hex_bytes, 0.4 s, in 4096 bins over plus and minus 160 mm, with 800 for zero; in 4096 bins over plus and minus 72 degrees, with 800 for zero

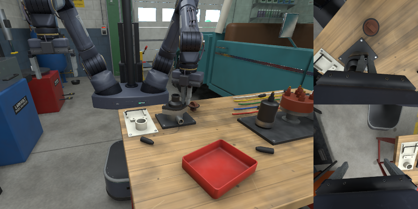R -359 149 599, 0 100 0, 96 0 27, 110. L 116 265 621, 0 100 0, 87 0 -48, 9. Base. Camera 1187, 0 41 91, 100 0 0

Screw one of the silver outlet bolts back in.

80080080080080080000D8008017F77FF803DB8FFF800800800
